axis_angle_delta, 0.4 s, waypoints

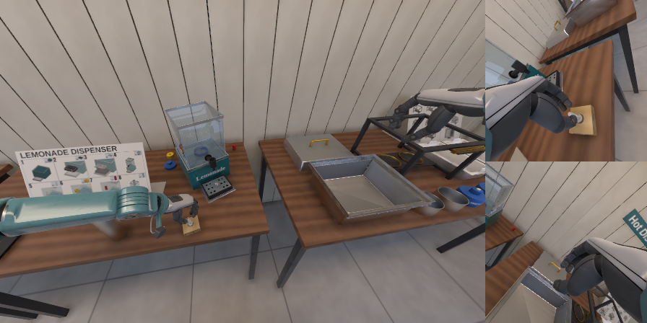R 552 -341 402, 30 8 -95, 92 24 31, 28, tips 15 25 124, 21 68 125, 4 69 125. L 446 239 70, 0 0 -100, -86 50 0, 20, tips 16 -31 123, 21 -65 124, 4 -67 124. Base. Head 6 40. Camera 156 10 603, 76 9 -65, 11 -99 0

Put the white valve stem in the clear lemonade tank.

right gripper: 2.8; thumb: 0.0 0.0 0.0; index: 0.0 0.0 0.0; middle: 0.0 0.0 0.0
left position: 0.0 0.0 -1.3; rotation: 0.33 -0.78 0.54 0.1; gripper: 2.6; thumb: -0.1 0.5 0.2; index: 0.0 -0.2 0.1; middle: 0.0 0.0 0.1
